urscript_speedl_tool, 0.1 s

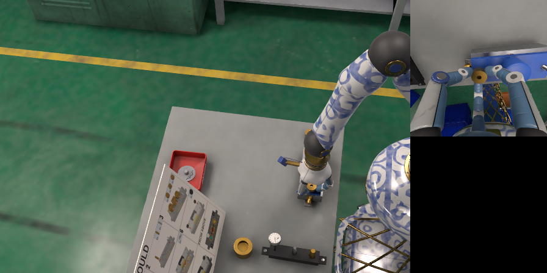R 184 1487 723, 1 100 0, 73 -1 69, 25, tips 0 -20 146, 19 11 147, -16 9 147. Base. Camera 1558, -7 85 52, 100 9 0

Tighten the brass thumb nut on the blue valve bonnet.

speedl(in_tool([0.002, 0.004, -0.003, 0.00, 0.00, -0.04]), a=5)
rq_move(206)
set_thumb([0.000, 0.000, 0.000])
set_index([0.000, 0.000, 0.000])
set_middle([0.000, 0.000, 0.000])
set_base([0.000, 0.000, 0.00])
